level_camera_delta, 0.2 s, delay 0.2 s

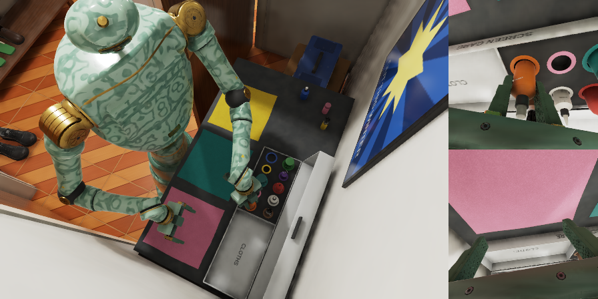R -198 1207 161, 45 88 -16, 33 0 94, 110. L 51 1226 250, 21 94 -26, 77 1 64, 31. Base. Camera 1299, -4 93 36, 100 5 0

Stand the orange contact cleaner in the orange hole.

R500500500 L500511499500500500496
